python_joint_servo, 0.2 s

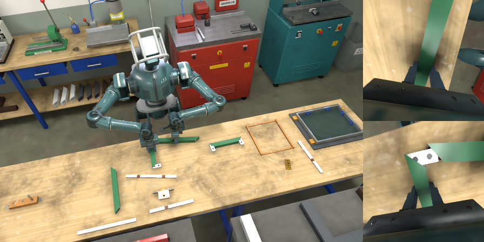R joints 94 33 -104 109 -91 77 -104, 419 -100 917, 2 2 -100, 2 100 2, 30. L joints 79 29 -87 114 80 -92 -18, 378 68 915, 0 0 -100, -98 21 0, 30. Torso joints 394. Base. Camera 1445 -69 2250, -67 11 -73, 22 97 -5
right.servo_j([1.649, 0.581, -1.807, 1.895, -1.580, 1.343, -1.811])
right.gripper.move(0.030)
left.servo_j([1.381, 0.513, -1.516, 1.983, 1.403, -1.602, -0.321])
left.gripper.move(0.030)
torso.move(0.394)
base.move(0.000, 0.000, 0.000)

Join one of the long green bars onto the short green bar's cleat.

right.servo_j([1.652, 0.577, -1.811, 1.900, -1.591, 1.346, -1.800])
right.gripper.move(0.000)
left.servo_j([1.381, 0.516, -1.521, 2.013, 1.411, -1.602, -0.196])
left.gripper.move(0.000)
